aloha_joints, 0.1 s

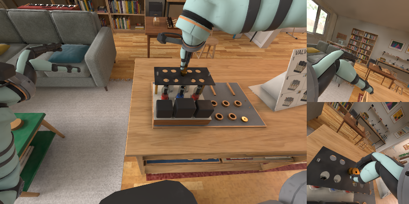R joints 127 69 -104 115 -131 98 -107, 517 -212 246, 0 -1 -100, 84 -54 0, 18, tips 13 25 104, 18 55 105, 4 55 105. L joints 38 32 -1 144 49 -96 123, 491 150 325, 59 -75 -30, -81 -53 -25, 81, tips 13 10 103, 18 -89 104, 3 -89 105. Torso joints 216. Base. Camera 156 -16 512, 61 -14 -78, -19 -98 3
[0.666, 0.551, -0.021, 2.506, 0.861, -1.669, 2.144, 1.00, 0.013, 0.010, 0.103, 0.018, -0.089, 0.104, 0.003, -0.089, 0.105, 2.215, 1.204, -1.823, 2.007, -2.283, 1.714, -1.862, 0.22, 0.013, 0.025, 0.104, 0.018, 0.055, 0.105, 0.004, 0.055, 0.105, 0.216, 0.000, 0.000, 0.000]

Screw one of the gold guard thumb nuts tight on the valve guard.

[0.665, 0.551, -0.021, 2.506, 0.862, -1.668, 2.143, 1.00, 0.013, 0.010, 0.103, 0.018, -0.089, 0.104, 0.003, -0.089, 0.105, 2.180, 1.087, -1.773, 1.922, -2.257, 1.638, -1.897, 0.04, 0.014, 0.035, 0.101, 0.017, 0.049, 0.103, 0.004, 0.050, 0.104, 0.216, 0.000, 0.000, 0.000]
